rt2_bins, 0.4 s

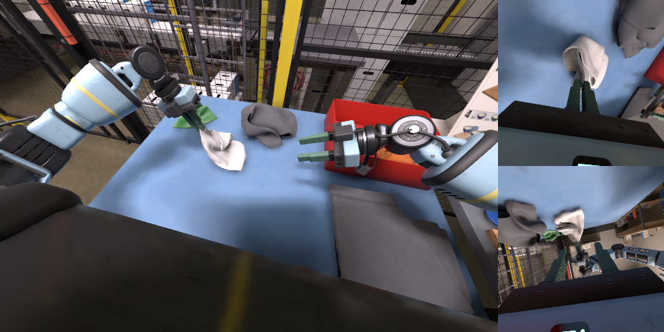R 509 -50 162, -1 90 -44, -100 -1 0, 50. L 557 283 126, 5 -41 -91, 10 -90 42, 6. Base. Head 14 54. Camera 185 18 499, 56 14 -81, 25 -97 0

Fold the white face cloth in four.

0 128 128 128 128 128 128 138 123 116 172 113 129 123 238 128 128 128 128 128
